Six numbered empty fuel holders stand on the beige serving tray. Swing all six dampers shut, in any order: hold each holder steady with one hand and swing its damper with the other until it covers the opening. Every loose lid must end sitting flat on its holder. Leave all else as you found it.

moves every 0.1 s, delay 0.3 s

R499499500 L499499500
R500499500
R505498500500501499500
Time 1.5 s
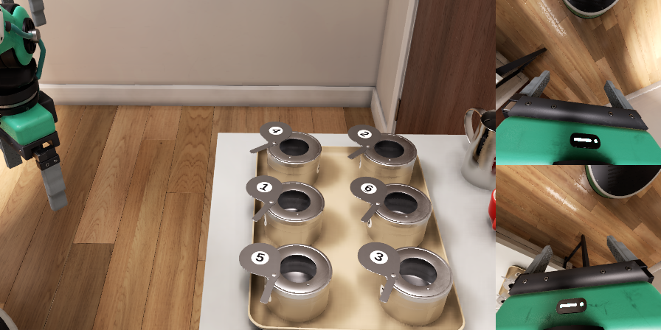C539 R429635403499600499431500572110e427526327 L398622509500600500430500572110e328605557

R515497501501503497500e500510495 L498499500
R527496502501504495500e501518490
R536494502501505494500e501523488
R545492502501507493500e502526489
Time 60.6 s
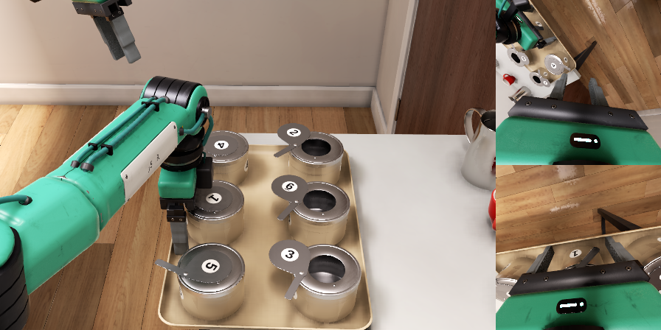C539 R477667415500600500504500600104e441599330 L453619462532594487441530575044e364586526

R503495500
R503495500
hold
hold
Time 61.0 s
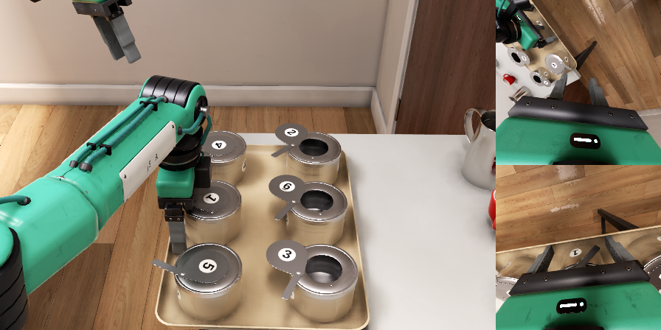C539 R476666415500600500503500600104e441599329 L453619462532594487441530575044e364586526

hold
R499490500
R499480500
R498465500
R501454502500501500500
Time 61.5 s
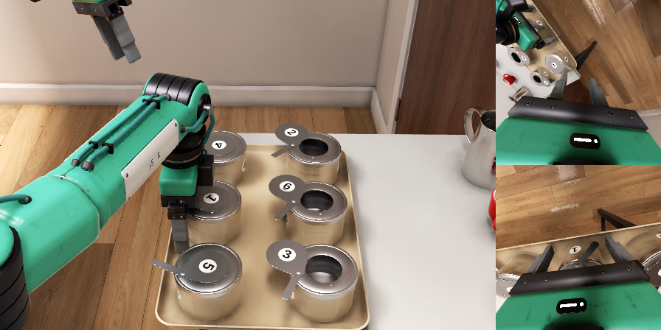C539 R477666415500600500503500600104e441599330 L453619462532594487441530575044e364586526

R515460509500507504500
R530473517501514508500
R542487524502519511500
R547496527503522511500e526497544 Le501501498
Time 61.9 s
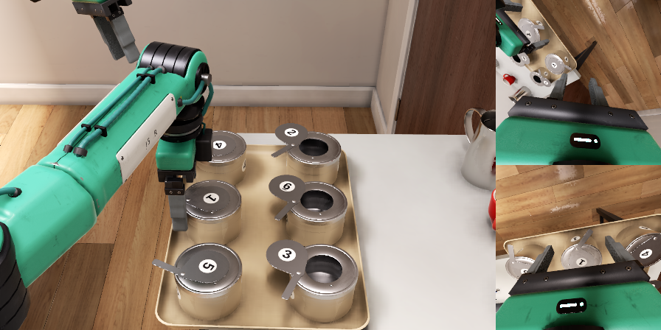C539 R478652415500600500504500600104e441597329 L453619462532594487441530575044e364586526

R549500528504523511500e524497547
R549499528505523510500e522501549
R549500528506523510500e519502553
R548500528506522509500
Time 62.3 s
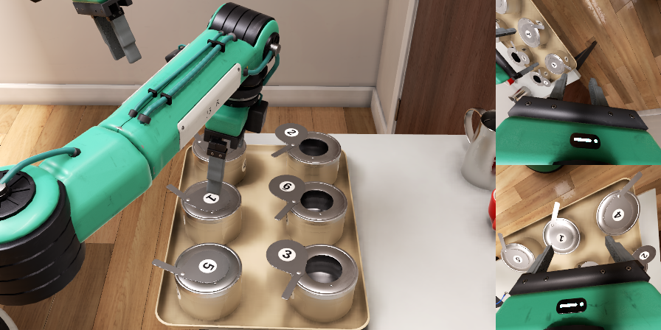C539 R495645425485599505530500595104e451596345 L453619462532594487441530575044e364586526

R543499526506519507500
R535499521506516505500
R525499514504511503500
R514500508502507501500
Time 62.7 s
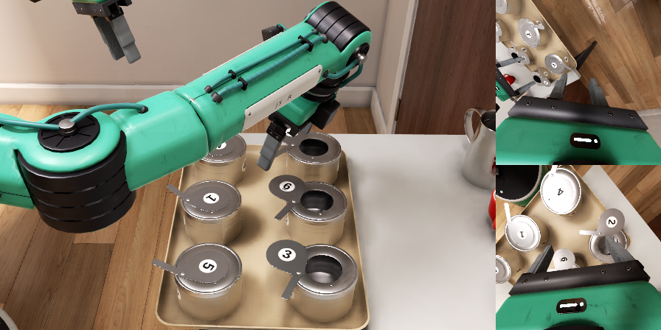C539 R517645437473594520561501579104e459596367 L453619462532594487441530575044e364586526

R506500504
R501499500
hold
hold
